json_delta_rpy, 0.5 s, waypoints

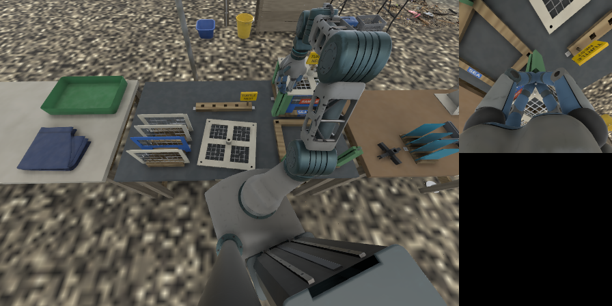R 474 -317 1005, 1 0 -100, 94 -33 1, 3, tips 0 -9 157, 10 0 156, 0 13 157, -12 0 157. Base. Camera -3 141 1534, 41 -15 -90, -34 -94 0

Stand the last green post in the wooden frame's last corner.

{"arm": {"position": {"x": -20.8, "y": -26.1, "z": -33.0}, "rotation": {"roll": -0.1, "pitch": 0.2, "yaw": 0.0}, "grip": 0.00, "thumb": {"thumb_x": 0.0, "thumb_y": 26.7, "thumb_z": -18.7}, "index": {"index_x": -34.5, "index_y": 1.0, "index_z": -27.5}, "middle": {"middle_x": 0.0, "middle_y": -40.4, "middle_z": -32.5}, "ring": {"ring_x": 39.0, "ring_y": 1.0, "ring_z": -32.0}}}
